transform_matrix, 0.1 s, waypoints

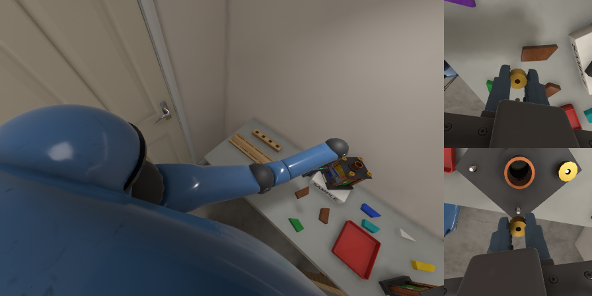R 275 -722 215, 0 0 -100, 12 -99 0, 20. L 564 -169 216, -1 0 -100, 61 -80 -1, 22. Base. Camera 92 36 891, 48 28 -83, 51 -86 0
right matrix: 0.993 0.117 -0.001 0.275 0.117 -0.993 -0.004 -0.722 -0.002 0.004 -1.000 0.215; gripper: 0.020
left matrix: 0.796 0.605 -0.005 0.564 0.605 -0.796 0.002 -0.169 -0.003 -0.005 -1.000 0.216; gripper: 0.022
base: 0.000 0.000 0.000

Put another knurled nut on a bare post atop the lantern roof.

right matrix: 0.993 0.116 -0.001 0.273 0.116 -0.993 -0.004 -0.722 -0.001 0.004 -1.000 0.202; gripper: 0.000
left matrix: 0.796 0.605 -0.005 0.564 0.605 -0.796 0.002 -0.168 -0.003 -0.005 -1.000 0.215; gripper: 0.000
base: 0.000 -0.001 0.000
